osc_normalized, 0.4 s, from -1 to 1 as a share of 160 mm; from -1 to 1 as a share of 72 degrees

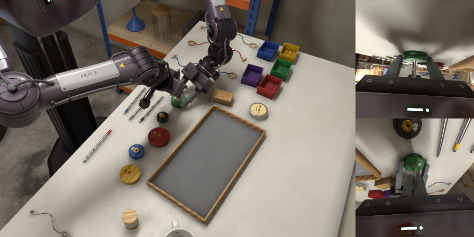R 422 125 861, -1 57 -82, -100 0 1, 7. L 422 133 819, -27 -75 -60, 94 -34 0, 54. Camera 846 -446 1571, -38 51 -77, 81 59 0

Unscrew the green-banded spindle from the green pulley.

[0.022, 0.012, -0.006, 0.004, 0.005, 0.584, 1.00, 0.002, 0.002, -0.001, 0.000, 0.000, 0.000, 0.19]
